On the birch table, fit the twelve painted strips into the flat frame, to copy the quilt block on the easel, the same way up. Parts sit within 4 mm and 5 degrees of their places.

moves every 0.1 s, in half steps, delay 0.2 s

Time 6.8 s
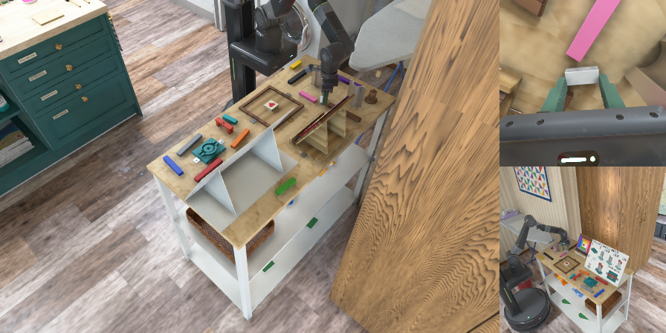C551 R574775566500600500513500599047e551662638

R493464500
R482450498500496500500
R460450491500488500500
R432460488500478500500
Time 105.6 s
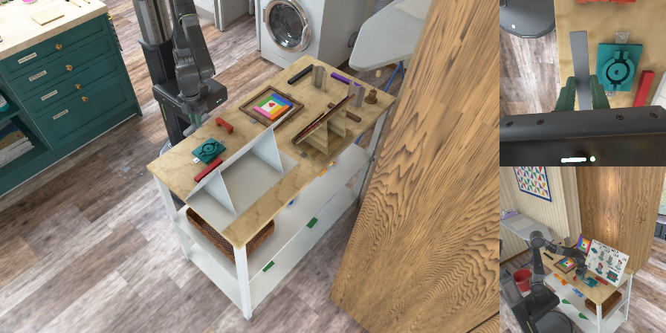C551 R443754515499600499579500439021e430639589

R578510568501504498500
R578512568
R578514568501504498500
R578514568
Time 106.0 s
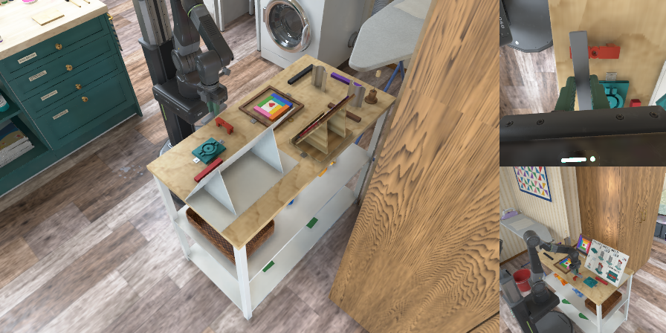C551 R460755530500600499578500437021e431638596

R578512568501504498500
R578512568
R579514566501504498500
R576514567
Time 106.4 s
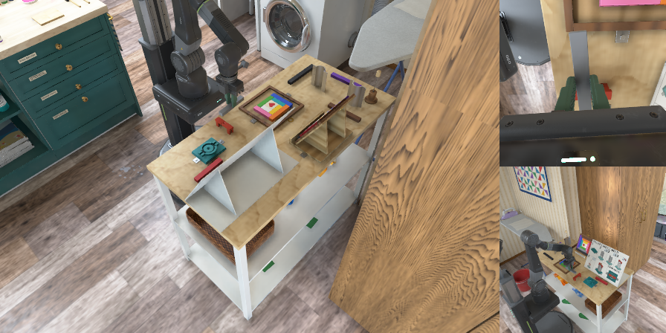C551 R477758545500600499576500435021e433638600

R576514567501504498500
R574514563501504498500
R568514557501504498500
R555518547
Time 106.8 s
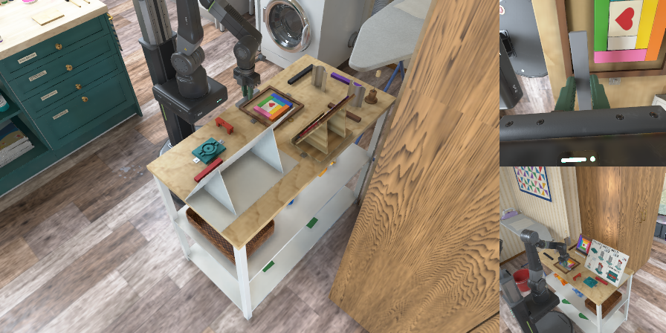C551 R493761560500600499574500433021e440639601

R543524537502502501500
R531526526502504501500
R519524515
R507518507
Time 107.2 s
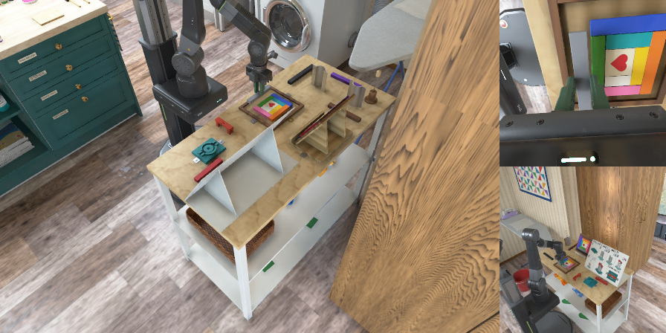C551 R503766568499600500572501431021e448641601

hold
hold
hold
hold
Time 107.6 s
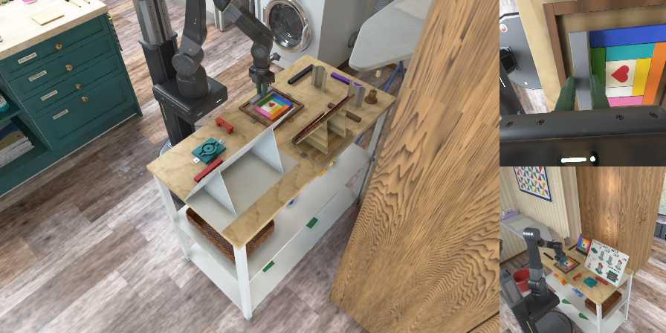C551 R504768569499600500572500431021e450641601

R498500499
R497500498
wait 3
R498504499
R498512499
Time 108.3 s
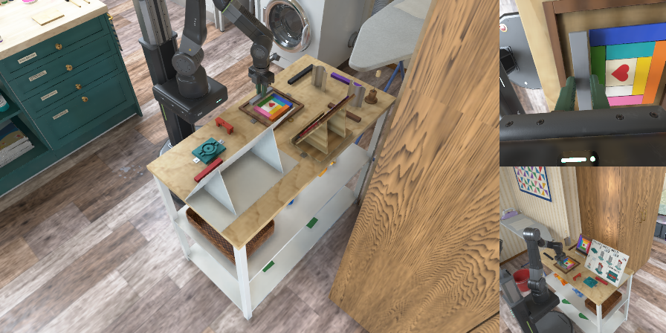C551 R504768569499600500572500431021e450641601

R498516499
R500514500
R501510498
R502508497
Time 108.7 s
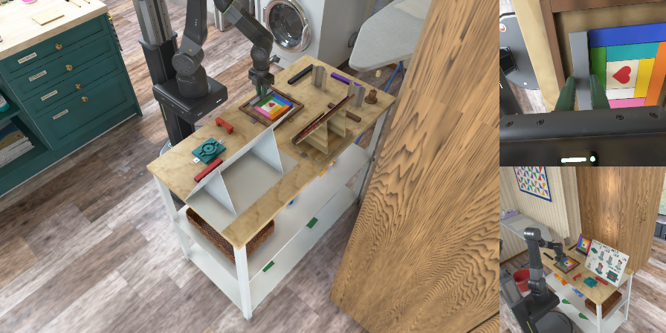C551 R504771568499600500572501431021e453642600

R502506497
R501504498
hold
hold
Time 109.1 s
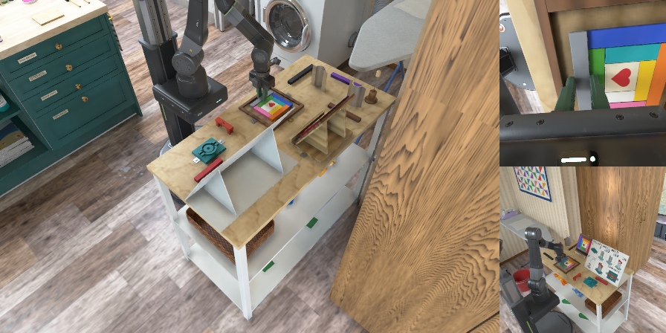C551 R505773568499600500572501431021e455643599

hold
R497498501498500499510
hold
hold
R500500500
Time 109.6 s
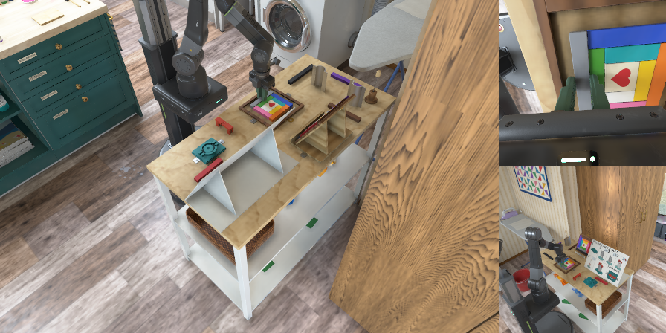C551 R504773568500600499572500431021e455643599

hold
hold
hold
hold
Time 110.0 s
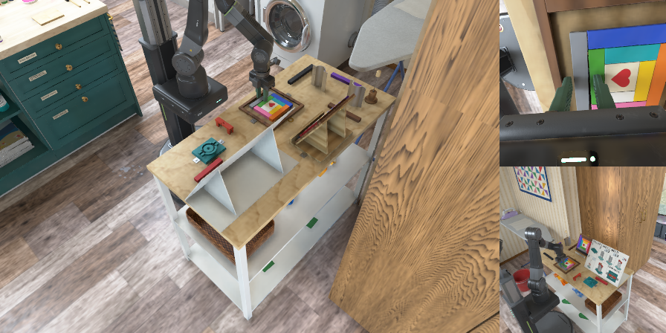C551 R505773568500600499572500431031e455643599

R497486498
R495474492
R492468476
R486470458
R480478435
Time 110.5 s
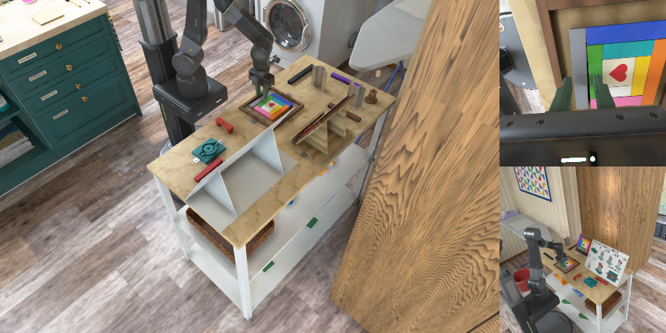C551 R503768564500600499572500431031e451642600

R474486417
R470492405
R465496402500498500500
R462498403
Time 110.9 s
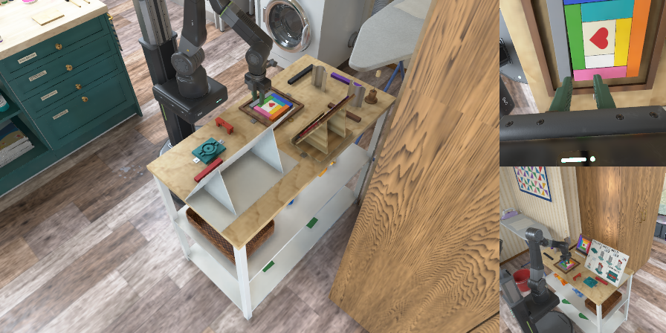C551 R499765548500600500572500431031e450642594

R460498403
R457498404
R454498405
R452498408
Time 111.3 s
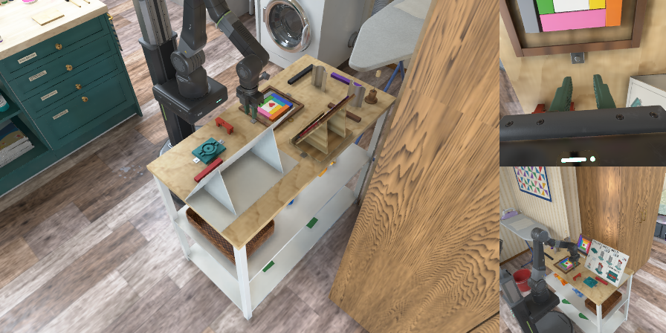C551 R490764527500600500573500431031e450644583

R449498409
R446496409499498502500
R442496411
R440498415
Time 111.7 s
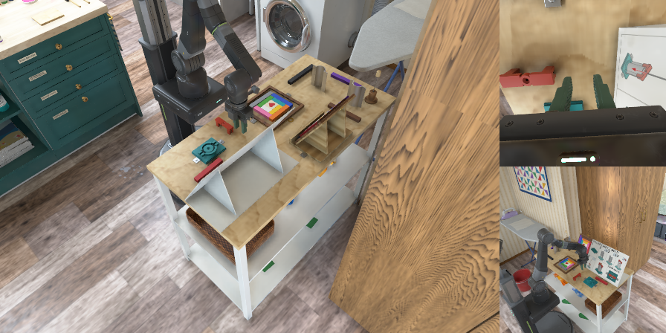C551 R477764503500600500573500432031e449648572

R439498416
R437496420498498499500
R435496423
R436498429
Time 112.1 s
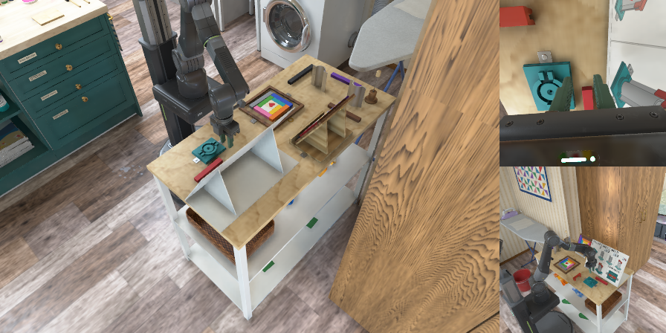C551 R466763487500600500574500432031e446652561

R444500436
R452502448
R462504459
R474508474
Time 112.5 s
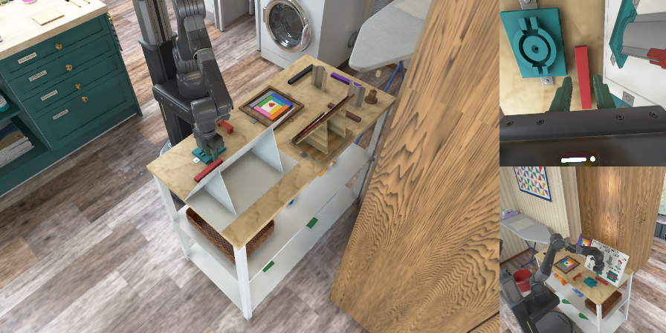C551 R453764472500600500574500433031e442657551

R484512485499498502500
hold
hold
R501498503
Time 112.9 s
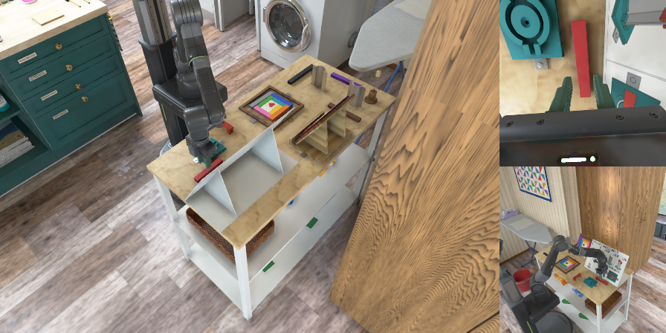C551 R449766468500600500574500433031e441659547

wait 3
R500498504
R501496506
hold
R501498503
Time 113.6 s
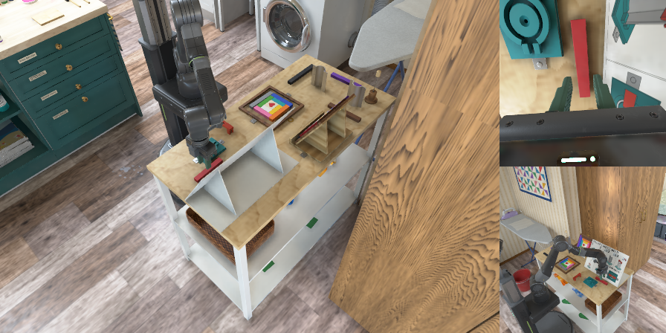C551 R449766468500600500574500433031e441659547

hold
hold
R501510503
R501524503
R501534503
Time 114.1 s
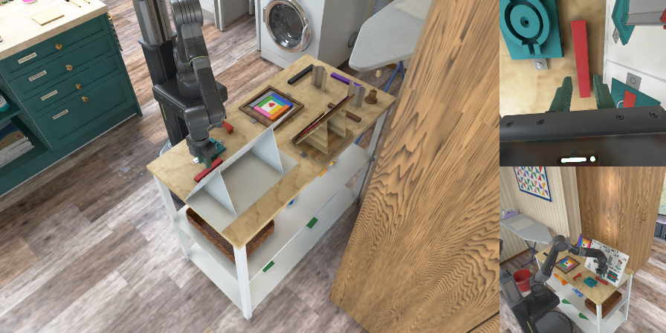C551 R449767468500600500574500433031e441659547

R501534503
R501526503
R500518504
hold
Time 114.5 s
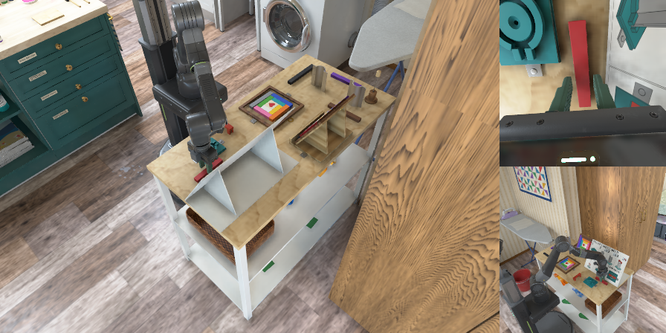C551 R449774468500600500574500433031e442662544

R501502503
R501498503
hold
R501498503500500500485
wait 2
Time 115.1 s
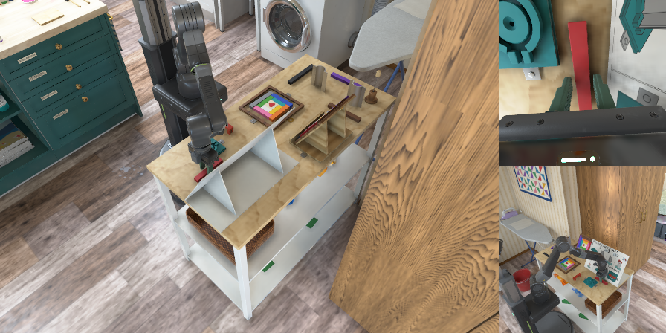C551 R449776468500600500574500433031e443662543

hold
hold
hold
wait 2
R499496502
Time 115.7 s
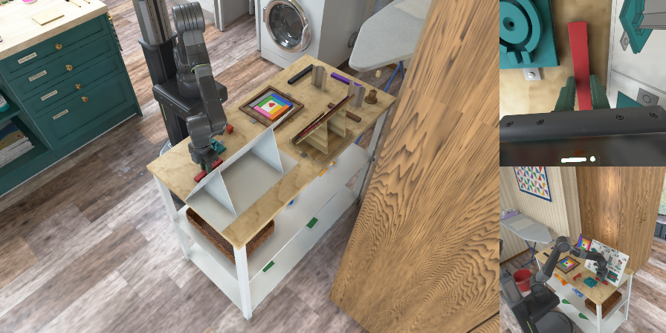C551 R449776468500600500574500433021e443662543

R499484502500500500494
R501472503
R505458510500502500500
R510450521500508500500
R524450541500518500500
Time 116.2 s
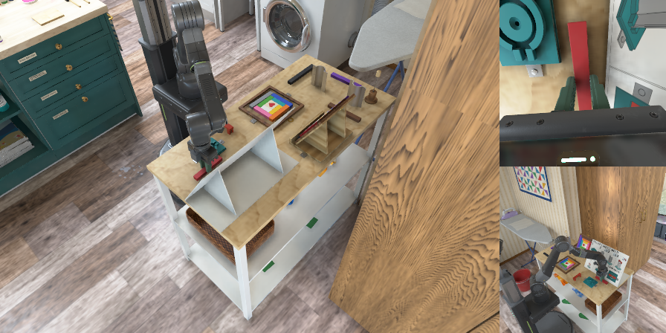C551 R450769469500600500573500432021e442660546

R539460562500530500500
R549474576500538500500
R552486585500542500500
R555490589501546498500
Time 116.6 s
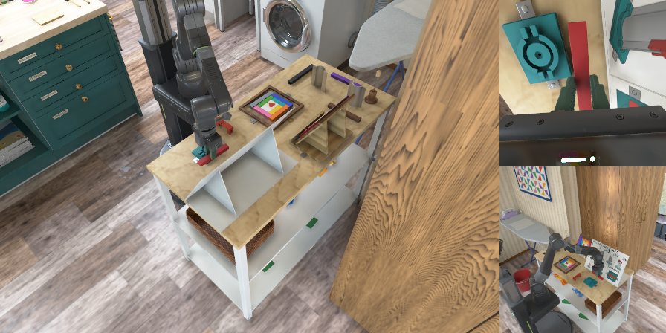C551 R458762481500600500558500419021e443653558

R555490589501546498500
R556492587500546500500
R556494587500546500500
R555492589501544498500
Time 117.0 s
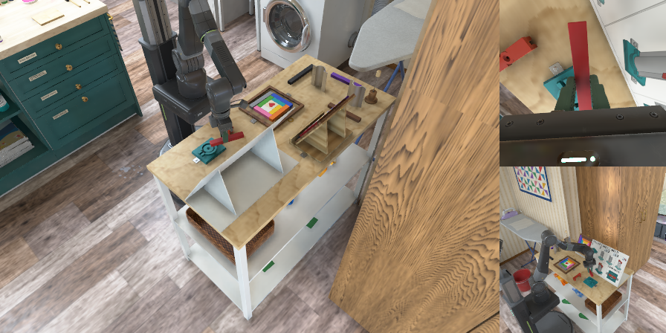C551 R470760500500600499527499404021e445647571

R553492588501544498500
R554492586501546498500
R556492587501546498500
R554492586500546500500
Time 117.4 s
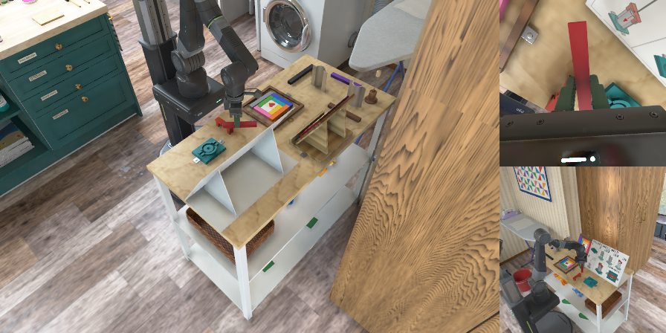C551 R482759519500600499493499400021e446643583

R552496585500546500500
R549506576503546499500
R542516565501544498500
R529530547501544498500
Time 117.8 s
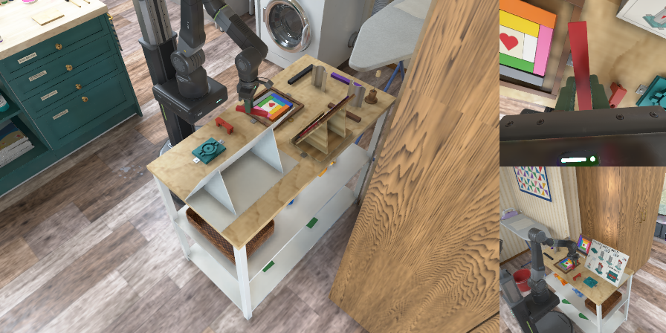C551 R495759539499600499455499411021e446642591

R518540531501542498500
R509536513501532498500
R502526504500520500500
R499514502500510500500
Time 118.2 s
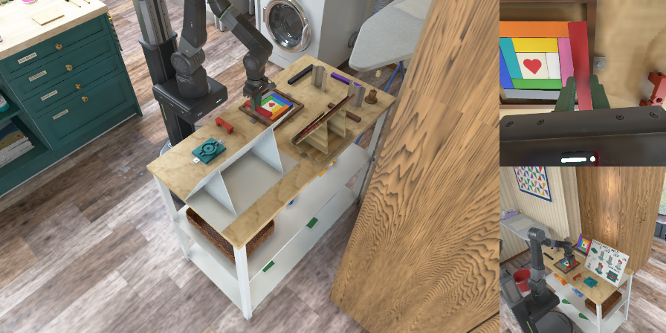C551 R499766545500600500434500425021e451643591

R499504502
hold
hold
hold
hold
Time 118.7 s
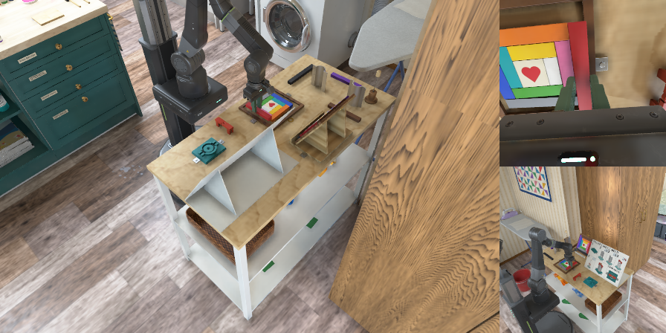C551 R499768545500600500430500428021e453643591

R498500499
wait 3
R497504501
R497508501
R500510500
R501510503
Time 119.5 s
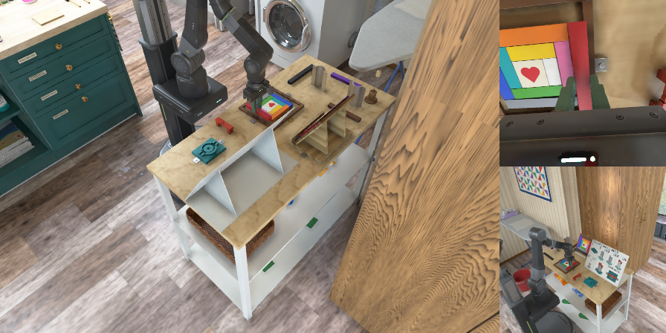C551 R498769545500600500430500428021e453644590

R501508506
R501504506
R502502504
R502502501
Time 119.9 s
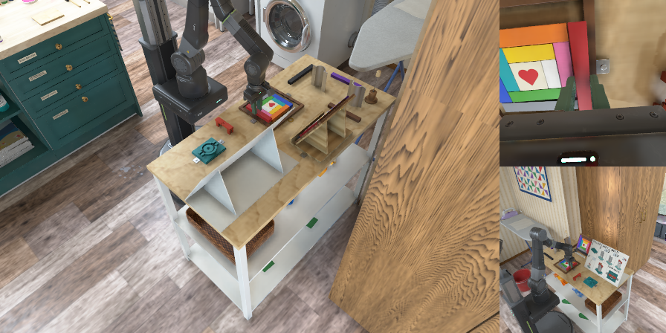C551 R499771545500600500430500428021e455644590

R500506500
R497510501
hold
hold
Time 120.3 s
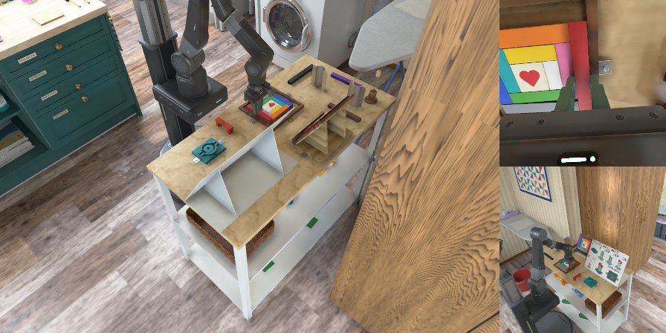C551 R499773546500600500430500428021e456645589

hold
R500498500500498500517
hold
R499500502
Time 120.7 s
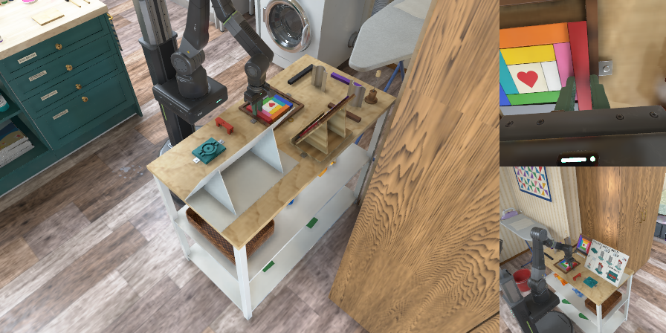C551 R499773545500600500431500428021e456645589

hold
hold
hold
hold
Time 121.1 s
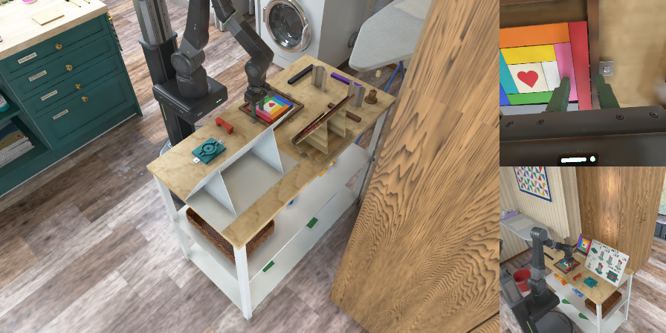C551 R499773546500600500431500428038e456645589

hold
R500486500
R506472502
R526466504
R548470507
